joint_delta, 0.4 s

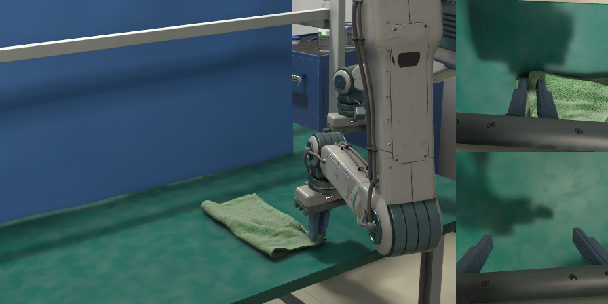R joints 52 -24 18 -15 -73 23, 691 63 90, 0 0 -100, 0 100 0, 110. L joints -11 -1 105 -4 -84 18, 408 244 27, 16 5 -99, -31 95 0, 13. Torso joints 887. Camera -845 649 671, 93 -16 -32, -18 -98 -4

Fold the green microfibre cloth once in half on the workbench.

L501489498488505497513
